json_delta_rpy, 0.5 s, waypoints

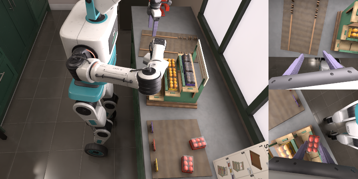R 371 -32 956, -1 -1 -100, -90 43 0, 50. L 330 350 1029, 0 1 -100, 34 -94 -1, 86. Base. Camera 331 -782 1816, -5 61 -79, 99 13 4

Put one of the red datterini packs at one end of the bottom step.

{"right": {"position": {"x": 11.7, "y": 120.5, "z": -9.3}, "rotation": {"roll": 0.4, "pitch": -0.4, "yaw": 27.9}, "grip": 0.38}, "left": {"position": {"x": -0.1, "y": 0.1, "z": 0.0}, "rotation": {"roll": -0.1, "pitch": 0.0, "yaw": 0.0}}, "base": {"forward": 0.0, "left": 0.1, "turn_left": 0.0}}
